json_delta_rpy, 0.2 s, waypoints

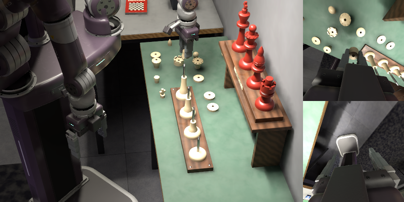R 315 -151 202, 0 0 -100, 0 -100 0, 94. L 217 446 138, -1 2 -100, 91 -42 -2, 27. Base. Camera 1049 -726 1163, -49 57 -66, 77 64 -2

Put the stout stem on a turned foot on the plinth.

{"right": {"position": {"x": -0.3, "y": -0.1, "z": 0.0}, "rotation": {"roll": 0.1, "pitch": 0.0, "yaw": 0.0}}, "left": {"position": {"x": 57.4, "y": -28.9, "z": 6.9}, "rotation": {"roll": -0.4, "pitch": -0.6, "yaw": -0.7}, "grip": 0.22}, "base": {"forward": 0.5, "left": -0.2, "turn_left": -0.1}}
